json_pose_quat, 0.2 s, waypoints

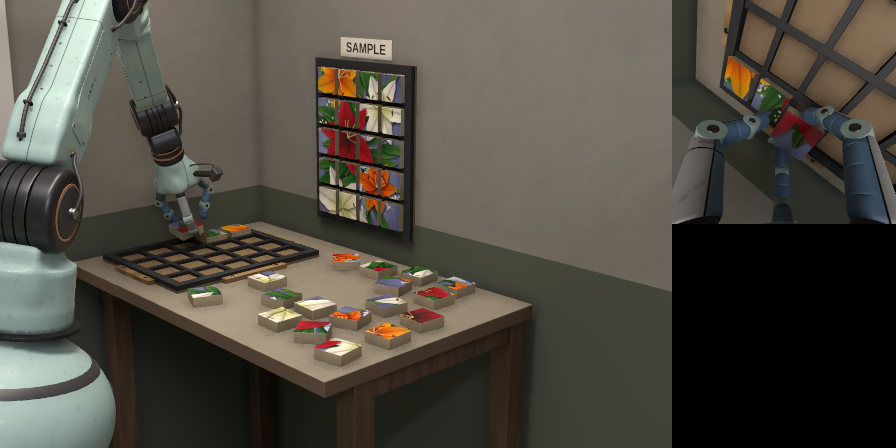R 450 350 59, 38 15 -91, -93 7 -37, 48, tips 0 -28 145, 30 14 147, -31 14 146. Base. Camera -568 -1231 542, 64 72 -26, 75 -67 -1
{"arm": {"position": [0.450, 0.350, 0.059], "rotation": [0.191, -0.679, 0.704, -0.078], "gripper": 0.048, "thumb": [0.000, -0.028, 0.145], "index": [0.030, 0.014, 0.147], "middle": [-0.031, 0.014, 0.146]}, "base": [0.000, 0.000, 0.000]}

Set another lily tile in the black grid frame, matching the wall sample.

{"arm": {"position": [0.447, 0.349, 0.047], "rotation": [0.195, -0.675, 0.708, -0.072], "gripper": 0.033, "index": [0.021, 0.013, 0.145], "middle": [-0.023, 0.013, 0.145]}}
